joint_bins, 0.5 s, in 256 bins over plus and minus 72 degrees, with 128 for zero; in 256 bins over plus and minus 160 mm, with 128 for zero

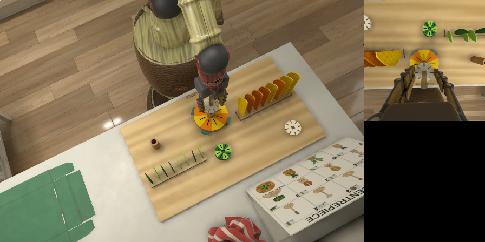R joints -15 -13 29 116 0 47 -5, 407 101 145, 1 0 -100, 34 -94 0, 56. Torso joints 137. Camera 780 29 1028, -34 -4 -94, 12 99 -8

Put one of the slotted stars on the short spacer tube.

128 133 135 129 128 114 128 91 128
